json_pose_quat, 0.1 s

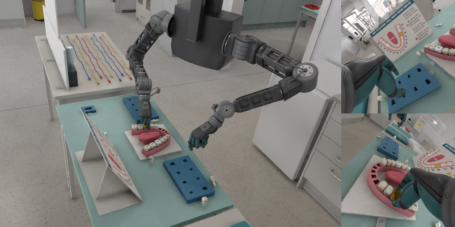R 320 -93 65, 0 0 -100, 72 70 0, 14, tips 15 25 124, 15 65 125, 7 44 63, -10 42 56. L 413 272 172, 0 1 -100, -87 49 0, 28, tips 15 -17 124, 15 -77 125, 6 -43 74, -10 -40 66. Base. Camera 1443 750 1082, -71 -44 -55, -58 81 9
{"right": {"position": [0.320, -0.093, 0.065], "rotation": [0.000, 0.389, 0.921, 0.001], "gripper": 0.014, "thumb": [0.015, 0.025, 0.124], "index": [0.015, 0.065, 0.125], "middle": [0.007, 0.044, 0.063], "ring": [-0.010, 0.042, 0.056]}, "left": {"position": [0.413, 0.272, 0.172], "rotation": [0.003, -0.505, 0.863, 0.001], "gripper": 0.028, "thumb": [0.015, -0.017, 0.124], "index": [0.015, -0.077, 0.125], "middle": [0.006, -0.043, 0.074], "ring": [-0.010, -0.040, 0.066]}, "base": [0.000, 0.000, 0.000]}

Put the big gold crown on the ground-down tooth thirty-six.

{"right": {"position": [0.320, -0.093, 0.059], "gripper": 0.000, "thumb": [0.016, 0.037, 0.121], "index": [0.017, 0.055, 0.122], "ring": [-0.010, 0.042, 0.057]}, "left": {"position": [0.414, 0.273, 0.172]}}
